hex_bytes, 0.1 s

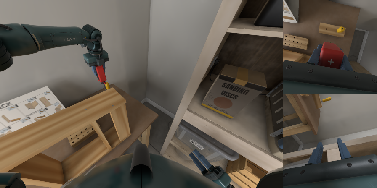R 249 509 138, -50 -1 87, 1 -100 0, 40. L -253 283 514, -20 96 19, 70 0 71, 42. Base. Head 0 42. Camera 634, 0 67 74, 100 0 0

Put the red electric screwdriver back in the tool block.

800800800800800800A328867D09028037F87EDB5D800800800800800
